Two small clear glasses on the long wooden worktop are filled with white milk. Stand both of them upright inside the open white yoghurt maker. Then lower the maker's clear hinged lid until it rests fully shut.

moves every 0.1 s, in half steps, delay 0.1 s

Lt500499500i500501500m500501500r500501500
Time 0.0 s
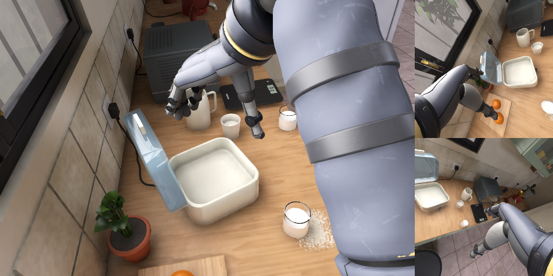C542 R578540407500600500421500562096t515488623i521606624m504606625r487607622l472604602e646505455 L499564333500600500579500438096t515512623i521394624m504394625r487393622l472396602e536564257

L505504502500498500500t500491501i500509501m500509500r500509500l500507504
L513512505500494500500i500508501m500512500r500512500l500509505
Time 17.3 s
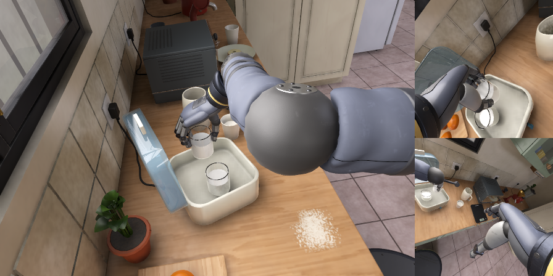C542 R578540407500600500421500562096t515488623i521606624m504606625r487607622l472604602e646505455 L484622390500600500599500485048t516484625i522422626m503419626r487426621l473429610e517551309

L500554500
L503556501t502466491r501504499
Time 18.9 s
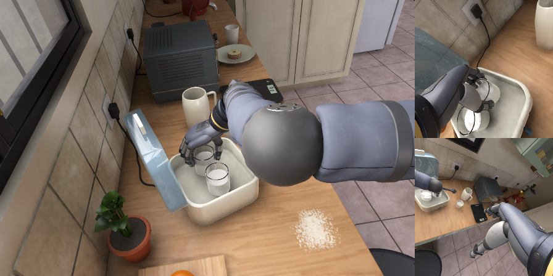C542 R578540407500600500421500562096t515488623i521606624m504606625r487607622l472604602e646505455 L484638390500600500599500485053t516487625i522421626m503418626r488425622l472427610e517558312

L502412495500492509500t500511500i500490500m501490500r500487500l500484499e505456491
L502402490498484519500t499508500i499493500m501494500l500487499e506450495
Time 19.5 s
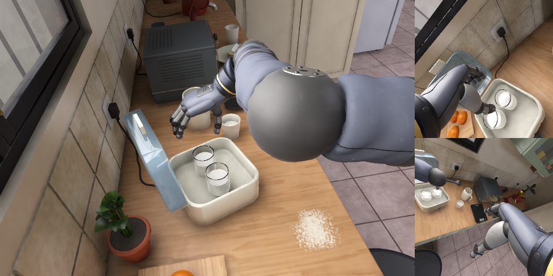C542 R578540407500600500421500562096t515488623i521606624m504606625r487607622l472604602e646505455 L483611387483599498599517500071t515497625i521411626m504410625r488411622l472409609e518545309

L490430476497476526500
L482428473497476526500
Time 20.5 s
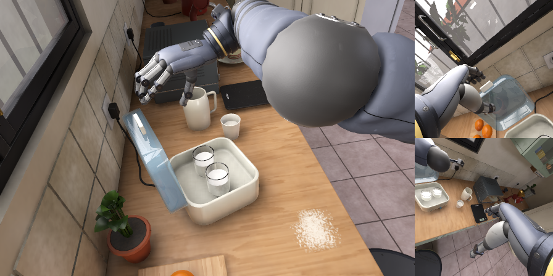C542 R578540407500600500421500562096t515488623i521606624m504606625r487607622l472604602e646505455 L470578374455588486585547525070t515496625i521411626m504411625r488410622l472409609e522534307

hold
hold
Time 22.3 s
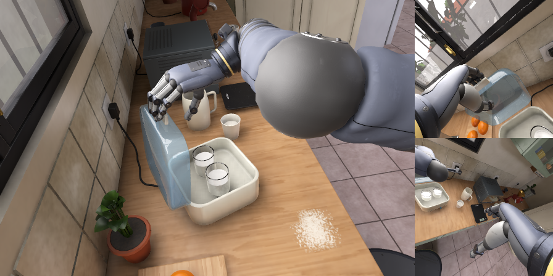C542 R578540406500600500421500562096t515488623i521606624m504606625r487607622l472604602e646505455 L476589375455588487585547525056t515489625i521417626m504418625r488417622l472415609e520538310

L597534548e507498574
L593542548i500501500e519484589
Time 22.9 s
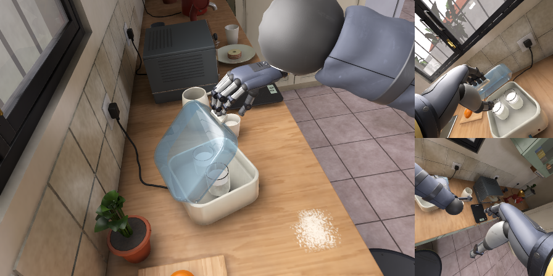C542 R578540407500600500421500562096t515488623i521606624m504606625r487607622l472604602e646505455 L505602390455588487584547525056t515489625i521418625m504418625r488417622l472415609e525536336

L555590527i500501501e513562567
L544592523i500500501e512570556
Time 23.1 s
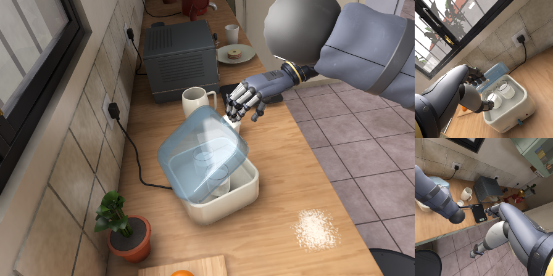C542 R578540407500600500421500562096t515488623i521606624m504606625r487607622l472604602e646505455 L513612394455588486584547525055t515489625i521418625m504418625r488417622l472415609e527540345

L533584517e509572540
L523570511e506562526
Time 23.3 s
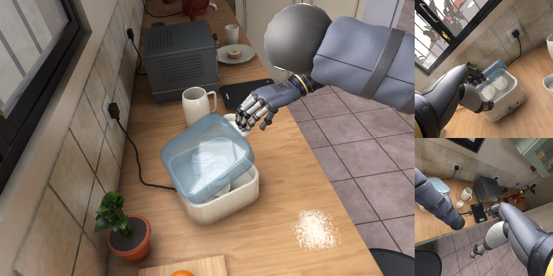C542 R578540407500600500421500562096t515488623i521606624m504606625r487607622l472604602e646505455 L518622397455588486584547525055t515489625i521418626m504418625r488417622l472415609e529548351

L513548505e505536515
L508528503
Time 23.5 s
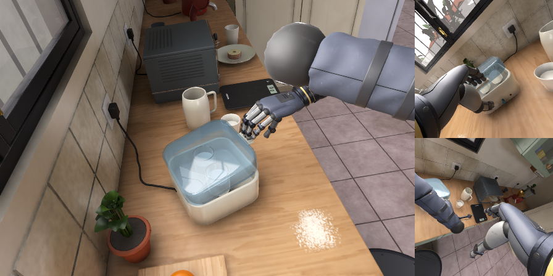C542 R578540407500600500421500562096t515488623i521606624m504606625r487607622l472604602e646505455 L520630398455588486585547525055t515489625i521418626m504418625r488417622l472415609e529555355

L504516503
L503512501
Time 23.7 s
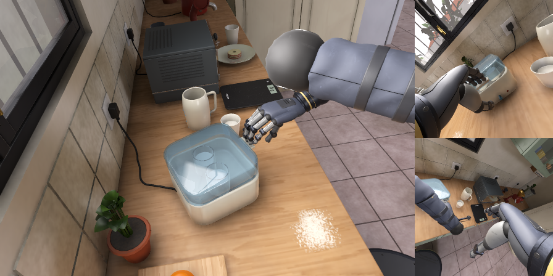C542 R578540407500600500421500562096t515488623i521606624m504606625r487607622l472604602e646505455 L521633398455588486585547525055t515489625i521418626m504418625r488417622l472415609e530557356

L500508500
L500506500
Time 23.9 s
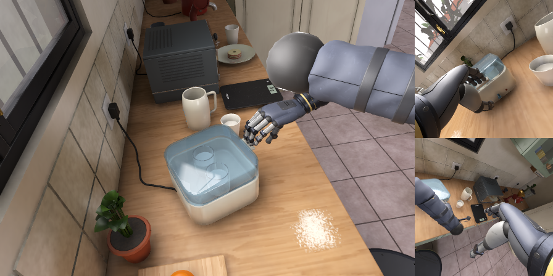C542 R578540407500600500421500562096t515488623i521606624m504606625r487607622l472604602e646505455 L522635398455588486585547525055t515489625i521418626m504418625r488417622l472415609e530558356

L502506499
L502506499
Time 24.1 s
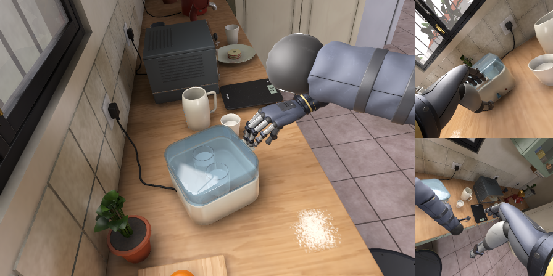C542 R578540407500600500421500562096t515488623i521606624m504606625r487607622l472604602e646505455 L522635398455588487585547525055t515489625i521418626m504418625r488417622l472415609e530559357

L500506500
L500506500
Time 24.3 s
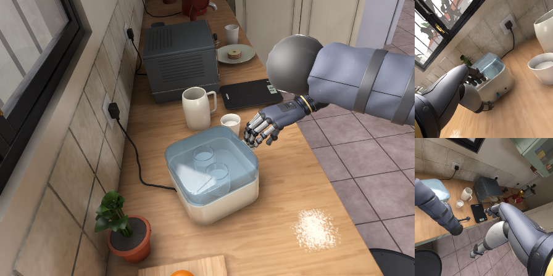C542 R578540407500600500421500562096t515488623i521606624m504606625r487607622l472604602e646505455 L522636398455588487585547525055t515489625i521418626m504418625r488417622l472415609e530559357

L502506499
L502508499
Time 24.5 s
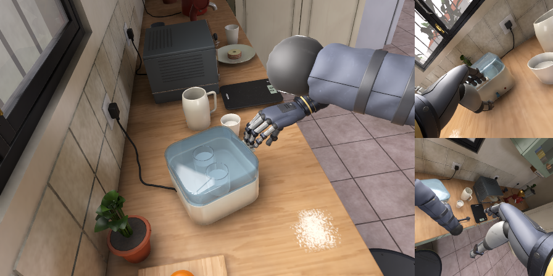C542 R578540407500600500421500562096t515488623i521606624m504606625r487607622l472604602e646505455 L522636399455588487585547525056t515489625i521418626m504417625r488417622l472415609e531560357

L500508500i500500499
hold
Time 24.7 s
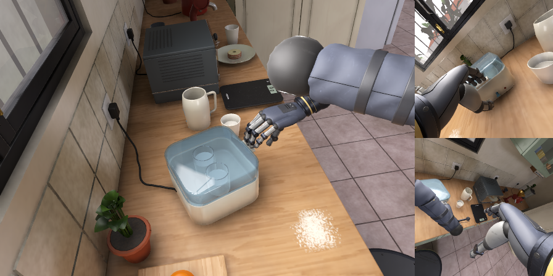C542 R578540407500600500421500562096t515488623i521606624m504606625r487607622l472604602e646505455 L522637399455588486584547525057t515489625i521417626m504416625r488417622l472415609e531560357

Lm500503501
hold
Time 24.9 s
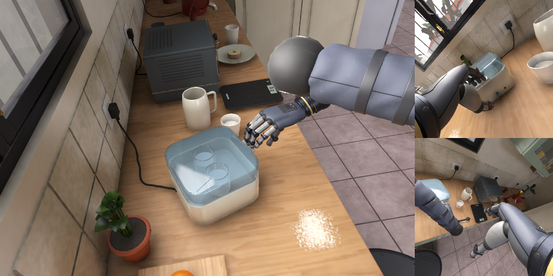C542 R579540407500600500421500562096t515488623i521606624m504606625r487607622l472604602e646505455 L522637399454588486584548525057t515489625i521417625m504415625r488417622l472415609e531560357

L500504500t500505500i500495500m500498501r500495500l500495500
L503496501t500514500i500487501m500488501r500487500l501492499
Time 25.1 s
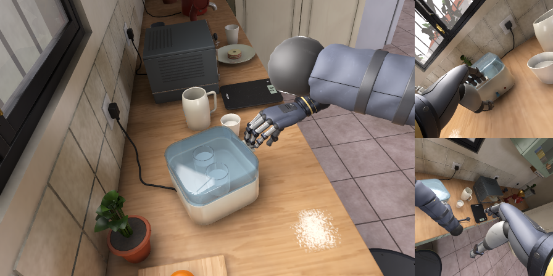C542 R579540407500600500421500562096t515488623i521606624m504606625r487607622l472604602e646505455 L522637399454588486584548525057t515488625i521417625m504416625r488417622l472415609e531560357

L506484504t500519500i500482501m500480500r500483500l501488496
L515458508i500487500m500484499r500487500l500489495
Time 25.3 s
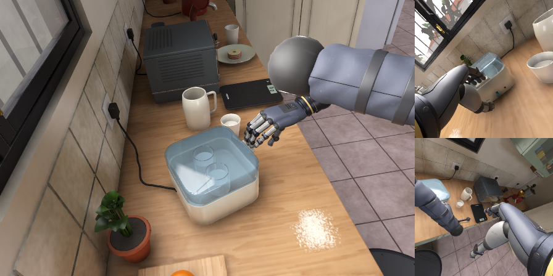C542 R578540407500600500421500562096t515488623i521606624m504606625r487607622l472604602e646505455 L523636399455588486584547525067t515494625i521411626m504412626r488411622l472410609e531560357

L526436512m500494499e507458505
L532416516e517434512
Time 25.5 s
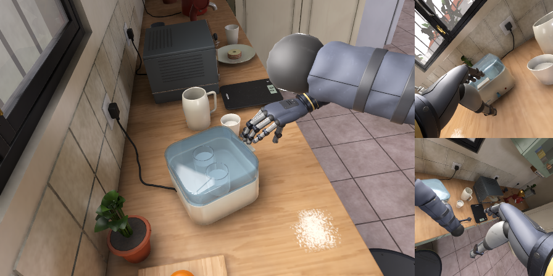C542 R578540407500600500421500562096t515488623i521606624m504606625r487607622l472604602e646505455 L524633400455588486585547525093t515507624i521399626m504398626r487400622l473403606e531558357

L532408516e524420513
L524418513m500501500e524428508
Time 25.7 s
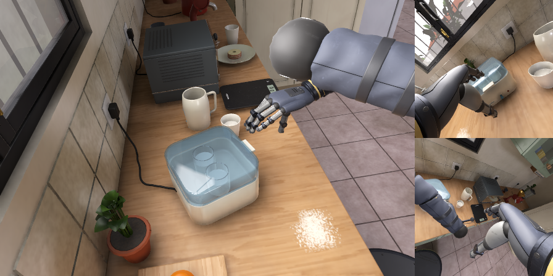C542 R578540407500600500421500562096t515488623i521606624m504606625r487607622l472604602e646505455 L527624401455588487585547525095t515508624i521400626m504397625r487398622l473401605e533551358

L518434509e519442502
L512456505e514462502
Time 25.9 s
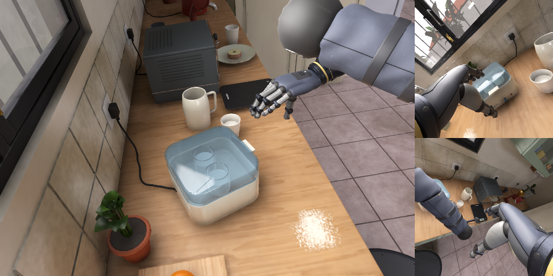C542 R578540407500600500421500562096t515488623i521606624m504606625r487607622l472604602e646505455 L530614403455588487585547525095t515508624i521400626m504398625r487398622l473401605e535543359

L506474504e509476500
L503488501
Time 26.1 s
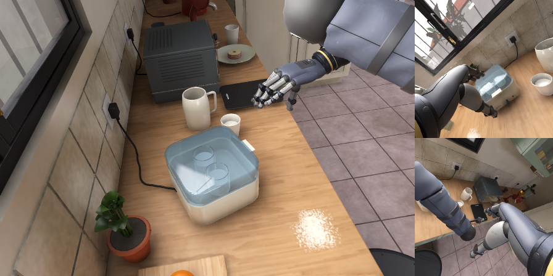C542 R578540407500600500421500562096t515488623i521606624m504606625r487607622l472604602e646505455 L532609403455588487585547525094t515508624i521400626m504398625r487398622l473401605e537538359

hold
hold
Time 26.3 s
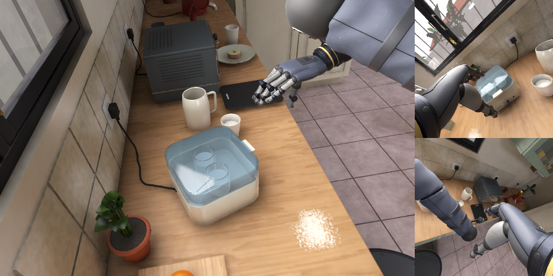C542 R578540407500600500421500562096t515488623i521606624m504606625r487607622l472604602e646505455 L532608404455588487585547525094t515508624i521400626m504398625r487398622l473401605e537537359

hold
hold
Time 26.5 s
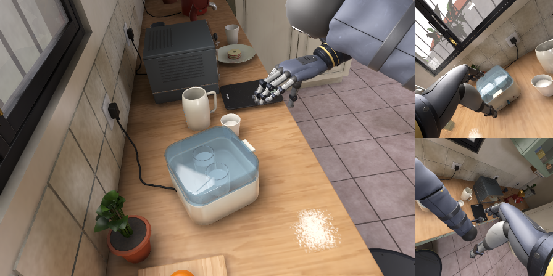C542 R578540407500600500421500562096t515488623i521606624m504606625r487607622l472604602e646505455 L532607404455588486585547525094t515508624i521400626m504398625r487398622l473401605e537537359

L500500500
hold
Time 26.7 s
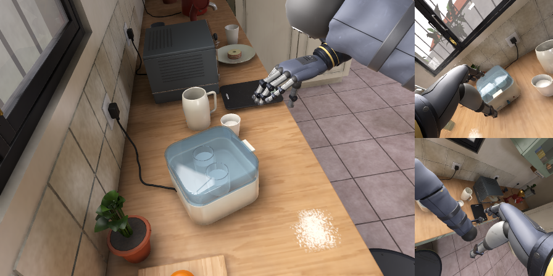C542 R578540407500600500421500562096t515488623i521606624m504606625r487607622l472604602e646505455 L532607404455588486585547525094t515508624i521400626m504398625r487398622l473401605e537537359

hold
hold
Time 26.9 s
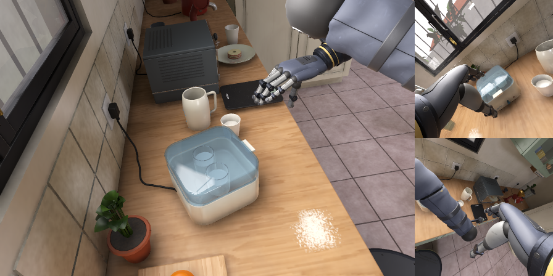C542 R578540407500600500421500562096t515488623i521606624m504606625r487607622l472604602e646505455 L532607404455588486585547525094t515508624i521400626m504398625r487398622l473401605e537537359

hold
hold
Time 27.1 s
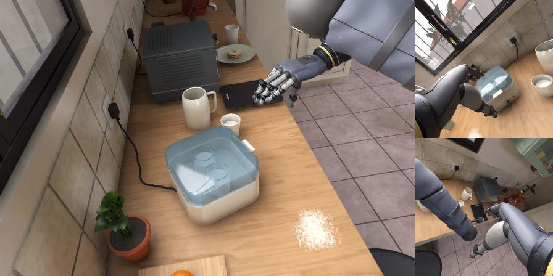C542 R578540407500600500421500562096t515488623i521606624m504606625r487607622l472604602e646505455 L532607404455588486585547525094t515508624i521400626m504398625r487398622l473401605e537537359

hold
hold
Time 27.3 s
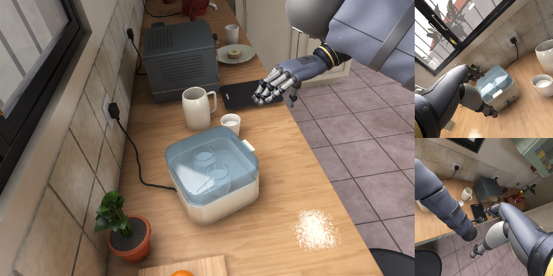C542 R578540407500600500421500562096t515488623i521606624m504606625r487607622l472604602e646505455 L532607404455588486585547525094t515508624i521400626m504398625r487398622l473401605e537537359

hold
hold
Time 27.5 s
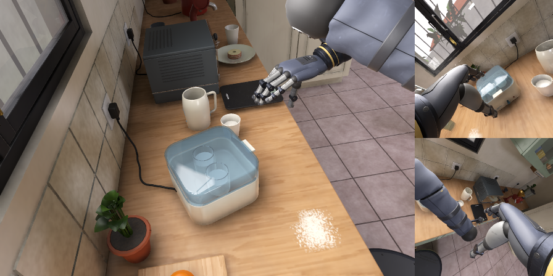C542 R578540407500600500421500562096t515488623i521606624m504606625r487607622l472604602e646505455 L532608404455588486585547525094t515508624i521400626m504398625r487398622l473401605e537537359

hold
hold
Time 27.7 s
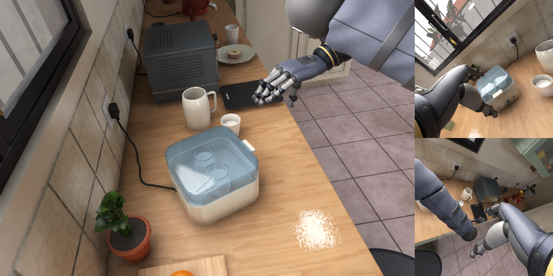C542 R578540407500600500421500562096t515488623i521606624m504606625r487607622l472604602e646505455 L532608404455588486585547525094t515508624i521400626m504398625r487398622l473401605e537537359

done
